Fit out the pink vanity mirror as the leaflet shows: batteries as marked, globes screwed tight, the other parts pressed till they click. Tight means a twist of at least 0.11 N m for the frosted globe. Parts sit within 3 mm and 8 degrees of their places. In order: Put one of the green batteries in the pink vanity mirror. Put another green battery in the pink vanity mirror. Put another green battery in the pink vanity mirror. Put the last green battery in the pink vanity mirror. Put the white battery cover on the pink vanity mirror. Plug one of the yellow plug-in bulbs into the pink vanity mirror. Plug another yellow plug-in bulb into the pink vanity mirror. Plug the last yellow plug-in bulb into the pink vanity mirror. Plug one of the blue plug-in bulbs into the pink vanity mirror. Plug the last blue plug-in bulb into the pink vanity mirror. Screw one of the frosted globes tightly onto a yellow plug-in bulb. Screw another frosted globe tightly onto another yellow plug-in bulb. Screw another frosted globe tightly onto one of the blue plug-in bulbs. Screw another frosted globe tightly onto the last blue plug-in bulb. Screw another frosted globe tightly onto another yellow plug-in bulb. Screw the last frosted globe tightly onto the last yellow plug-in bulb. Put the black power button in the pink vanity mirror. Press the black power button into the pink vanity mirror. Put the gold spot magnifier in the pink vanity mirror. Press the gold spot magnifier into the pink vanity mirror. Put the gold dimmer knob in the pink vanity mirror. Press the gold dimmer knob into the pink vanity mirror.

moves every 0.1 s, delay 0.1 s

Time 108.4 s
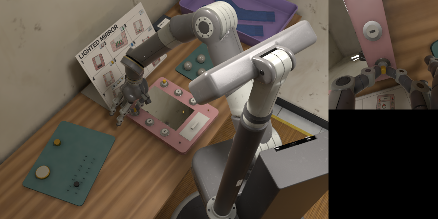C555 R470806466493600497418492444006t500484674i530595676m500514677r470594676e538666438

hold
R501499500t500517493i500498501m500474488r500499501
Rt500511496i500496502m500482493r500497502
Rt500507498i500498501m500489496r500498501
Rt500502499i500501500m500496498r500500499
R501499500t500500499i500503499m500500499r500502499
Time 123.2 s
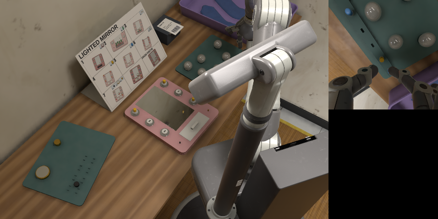C555 R594795543498600506474494596021t500477676i530625657m500521678r470616665e583675455

R500528500
R499520500t500504500m500496500r500509492
R500513500t500505500m500495500
R500509500t500505500
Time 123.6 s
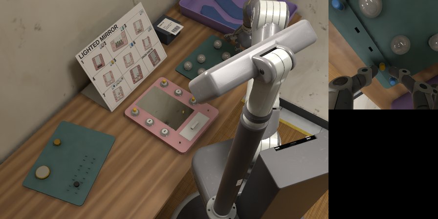C555 R594807543498600506474494596020t500477676i530625657m500521678r470616664e583680459

R500504500t500505500m500495500
Rt500505500m500495500
Rt500500499m500499500
Rt500508497i500498502m500487495r500503497
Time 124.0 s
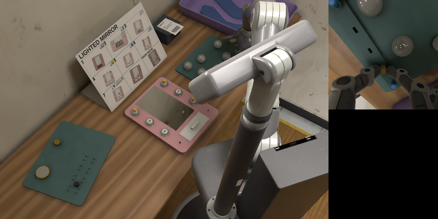C555 R594809543498600506474494596010t500482676i530625657m500516679r470620661e583682460

Rt500516492i500494505m500475487r500499500
Rt500523489i500493506m500466481r500496504
Ri500492506r500494505
R500497500i500492506r500495504
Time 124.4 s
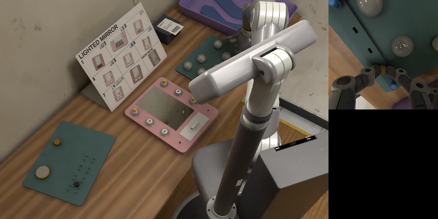C555 R594809543498600506474494596006t500484675i530620661m500514677r470616665e583682460

R500492500i500492506r500494504
R500477500i500492505m500467482
R499463499i500492505r500497502
R495456494i500492505
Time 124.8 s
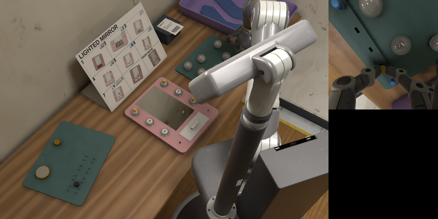C555 R594804543498600506473494596006t500484675i530611668m500514677r470607671e583679458

R490459488i500492505
R482475480i500492504
R474492470
R465500462
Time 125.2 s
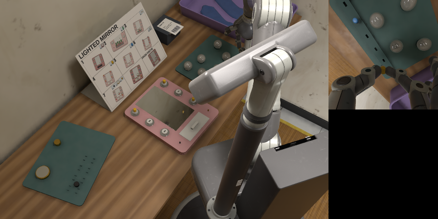C555 R589788538498600507474493596006t500484675i530601674m500514677r470605672e580668450

R460500456i500496502
R458500453
R458500453
R459500454499499500500
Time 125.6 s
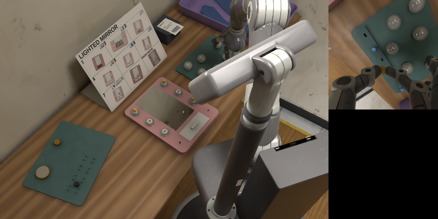C555 R572788519498600507474493596006t500484675i530596676m500514677r470605672e573657438

R459500453
R458500453
R458500453
R458499454
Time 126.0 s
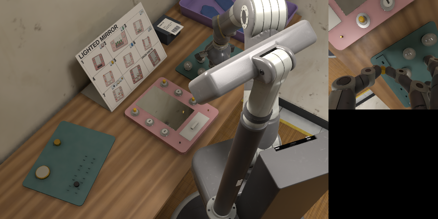C555 R554788498498600507473493596006t500484675i530595677m500514677r470605672e566649425

R459499454
R459500454
R458500453499499500500
R458500453
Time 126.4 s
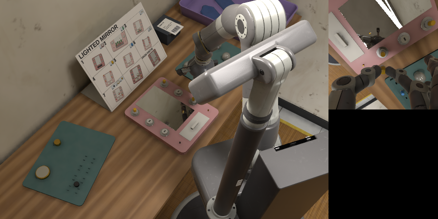C555 R536788478498600507473493596006t500484675i530595677m500514677r470606672e560644413

R458500453
R459500454
R459500455
R464500459
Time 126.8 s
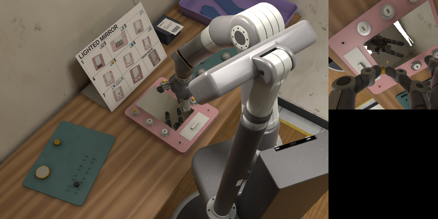C555 R517788457499600506472493596006t500484675i530595677m500514677r470606672e556642403

R470501466
R479504477
R487506486
R494505493
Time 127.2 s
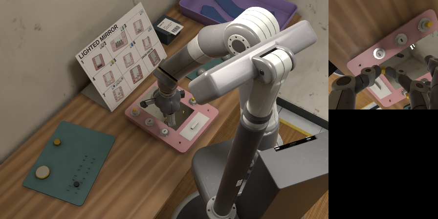C555 R504789442499600506472493596006t500484675i530595677m500514677r470606672e552642399

hold
R500500500
hold
R500501500
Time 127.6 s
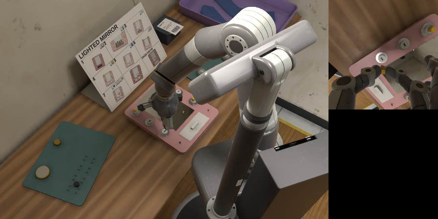C555 R502790440498600506472494596006t500484675i530595677m500514677r470606672e551642400

R500505500500499500500
R500511500501499500500
R500520501
R500525500502500501500
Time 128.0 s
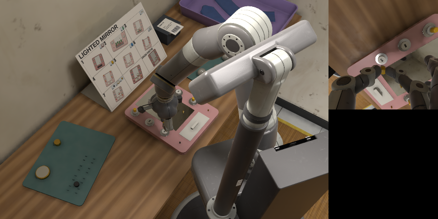C555 R502794440498600507471493596006t500484675i530595677m500514677r470606672e549643401

R500522500
R501514499
R501509500
R500507500
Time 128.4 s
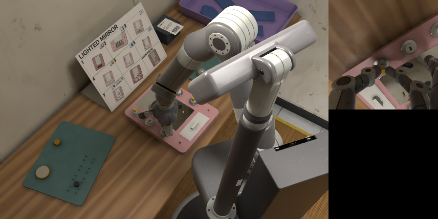C555 R502802440498600508471492595006t500484675i530595677m500514677r470606672e543646406

R500505500
R500504500
R500506500
R500507500
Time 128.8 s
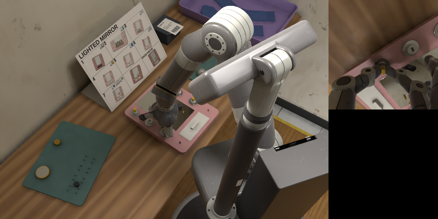C555 R502805440498600508471492595006t500484675i530595677m500514677r470606672e541648408

R500508500
R500511500
R500513501
R500514501
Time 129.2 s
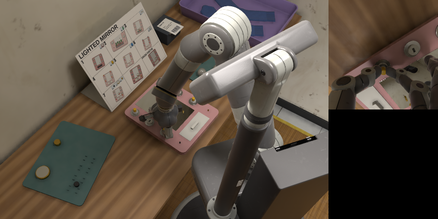C555 R502806440497600508471491595006t500485674i530595677m500514677r470606672e539648408

hold
hold
R501508501
R501504501
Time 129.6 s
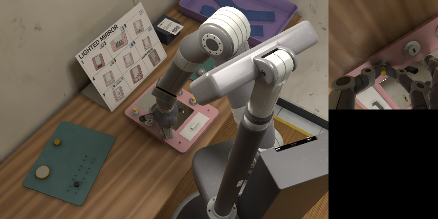C555 R502806440497600509471491595006t500485674i530595677m500514676r470606672e539649408

R500501501
R500498500
R500498500
hold
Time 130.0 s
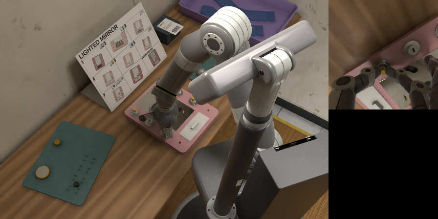C555 R502805440497600508471492595006t500484675i530595677m500513677r470606672e540648408

hold
Rt500511496m500483493r500501499
R500498500t500500499m500499500r500501500
Rt500499500m500501500
Rt500498500m500502500r500502499
Rt500497499m500503499
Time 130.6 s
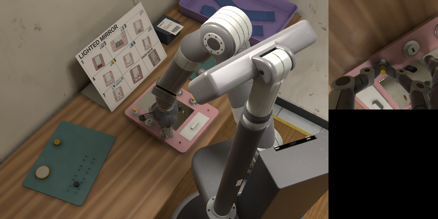C555 R502805440498600508471492595010t500482675i530595677m500515678r470605672e540648408

Rr500499501
Rr500499500
Rt500498501i500514493m500503501r500508494
R501497500t500498501i500519490m500503501r500512491
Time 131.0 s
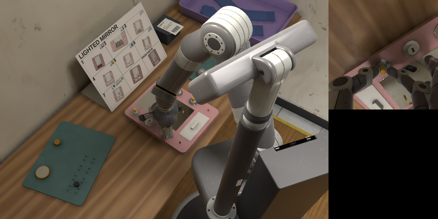C555 R502805440497600508471492595015t500479674i530595677m500518677r470604673e540648408

R501492500t500498501i500517490m500503501r500513491
R500481500t500498501i500512491r500517487
R501471501i500509493r500513490
R505466505500502500500i500511491
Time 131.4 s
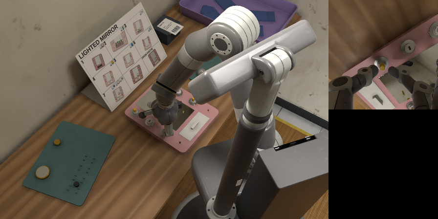C555 R502799440497600508471491595020t500477676i530615665m500521678r470617663e544646405

R509468510499505499500r500505496
R517481519499509499500
R524494527499513500500i500502498
R532500535499516500500
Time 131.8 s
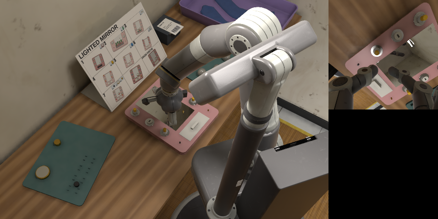C555 R508788446498600508481492598021t500477676i530624658m500521678r470623658e554641399

R537501540500518499500r500502498
R539501542500520499500
R539500543500520500500
R539500543500520500500r500503497
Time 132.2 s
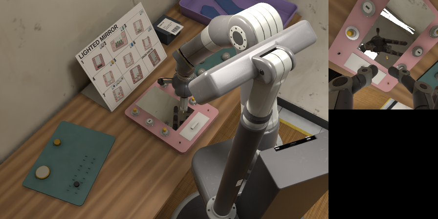C555 R524788464501600507510493599021t500477676i530624657m500521678r470622659e556642404

R539500542500520499500
R539500542500520499500
R538500542500520500500
R539500543501520500500
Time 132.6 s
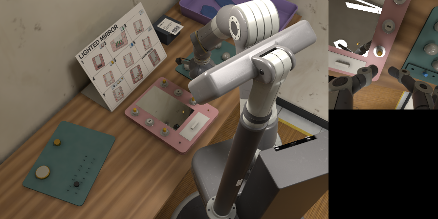C555 R543788485502600505543494590021t500477676i530624657m500521678r470622659e558646416

R539500542501520500500
R538500542500520500500
R538500541500519499500
R534500537501517499500
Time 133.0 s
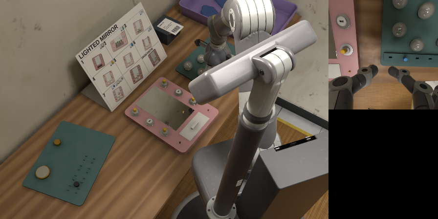C555 R558788501504600504566495575021t500477676i530624657m500521678r470622659e559650425

R528501530501514500500
R519506521501510500500
R512512513501506500500
R505509507
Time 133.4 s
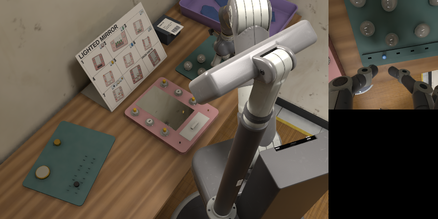C555 R569790513504600503579495561021t500477676i530624657m500521678r470622659e560656435

hold
hold
hold
R500507499500501500500
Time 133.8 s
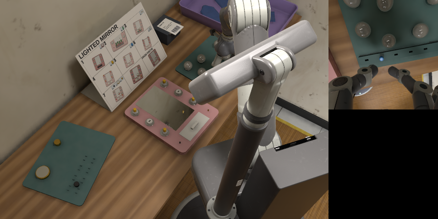C555 R570792514504600504580494560021t500477676i530624657m500521678r470622659e560658437

R500516499
R500526500
R499532499500500499500
R500528499
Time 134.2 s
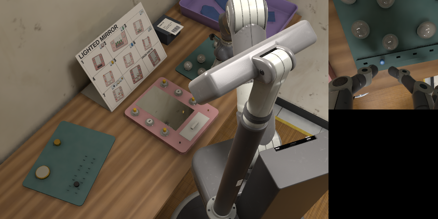C555 R570800514505600503580494560021t500477676i530624657m500521678r470622659e560661441

R499520500t500504500m500497501r500502498
R500513500t500505500m500496501
R500509500t500505500m500495500
Rt500505500m500494500r500503497
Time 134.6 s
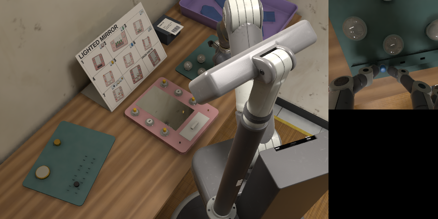C555 R570808514505600503580494560015t500480676i530624657m500518679r470621660e558666446

Rt500505500m500494500
R500500499t500501500m500499500
Rt500508497i500497503m500487494r500502498
Rt500516492i500493506m500474486r500499501
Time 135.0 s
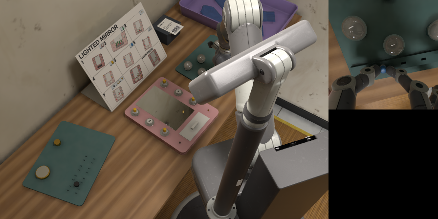C555 R570809514505600503580494560010t500482676i530624657m500516679r470621661e558666447

Rt500523488i500493506m500465480r500495504
Rt500522489i500492506m500467482r500493506
R500499500i500492506m500466482r500492506
R500497500i500492506r500493505
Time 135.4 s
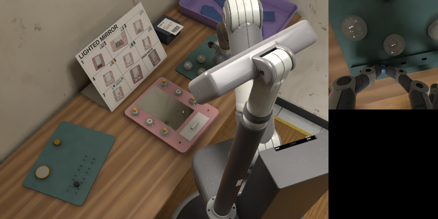C555 R570809514505600503580494560006t500484675i530616664m500514677r470615665e558666447

R500492500i500492505r500495503
R500477500i500492505e505488488
R499463500i500492505r500501499
R495456498i500492505
